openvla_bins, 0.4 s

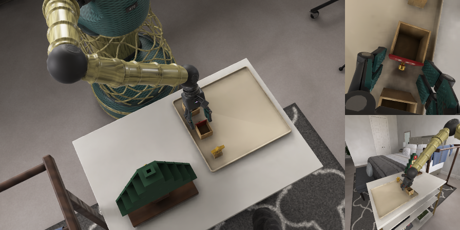R 111 19 1581, 24 73 65, -91 40 -11, 66. Base. Camera 1491, -6 -41 -91

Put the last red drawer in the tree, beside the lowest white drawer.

128 128 128 128 128 128 110 128 128 128
